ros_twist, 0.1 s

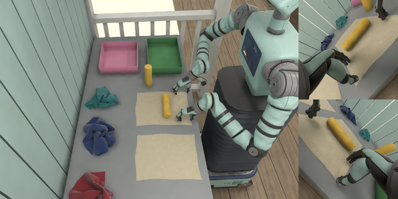R 348 -107 24, 0 0 -100, 100 8 0, 57, tips 13 5 105, 18 74 105, 3 74 105. L 351 89 26, 0 0 -100, -99 12 0, 44, tips 12 -11 104, 18 -67 105, 4 -67 105. Base. Camera 558 822 1067, -1 -65 -76, -100 4 -2

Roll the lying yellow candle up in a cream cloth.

right_twist: {linear: {x: 0.005, y: 0.003, z: -0.015}, angular: {x: 0.00, y: 0.00, z: 0.00}}
right_gripper: {position: 0.047}
right_thumb: {thumb_x: 0.000, thumb_y: 0.000, thumb_z: 0.000}
right_index: {index_x: 0.000, index_y: 0.000, index_z: 0.000}
right_middle: {middle_x: 0.000, middle_y: 0.000, middle_z: 0.000}
left_twist: {linear: {x: 0.005, y: -0.001, z: -0.021}, angular: {x: 0.00, y: 0.00, z: 0.00}}
left_gripper: {position: 0.044}
left_thumb: {thumb_x: 0.000, thumb_y: 0.000, thumb_z: 0.000}
left_index: {index_x: 0.000, index_y: 0.000, index_z: 0.000}
left_middle: {middle_x: 0.000, middle_y: 0.000, middle_z: 0.000}
cmd_vel: {linear: {x: 0.000, y: 0.000}, angular: {z: 0.00}}
